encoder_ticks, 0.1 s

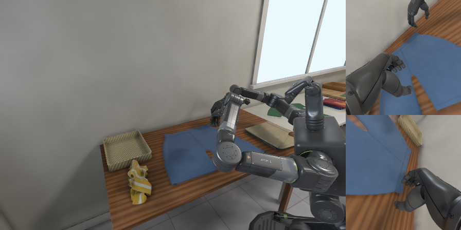R joints 110 61 -77 92 92 -68 -17, 606 -313 125, 15 -15 -98, 71 71 0, 55, tips 15 12 124, 21 82 125, 4 82 125, -12 83 122, -28 85 109. L joints 113 25 -66 104 80 -87 41, 502 -3 201, 0 0 -100, -78 62 0, 56, tips 15 -11 124, 21 -82 125, 4 -83 125, -12 -83 122, -27 -85 109. Torso joints 129. Base. Camera 265 907 701, 48 -77 -41, -86 -51 -5
3295,2747,1167,3097,3092,1271,1849,55,15,12,124,21,82,125,4,82,125,-12,83,122,-28,85,109,3338,2330,1299,3233,2960,1053,2514,56,15,-11,124,21,-82,125,4,-83,125,-12,-83,122,-27,-85,109,129,0,0,2048

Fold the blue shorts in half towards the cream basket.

3285,2732,1166,3070,3093,1280,1830,55,15,12,124,21,82,125,4,82,125,-12,83,122,-27,86,109,3315,2317,1312,3261,2985,1078,2454,56,15,-11,124,21,-83,125,4,-83,125,-12,-83,122,-27,-84,109,129,0,0,2048
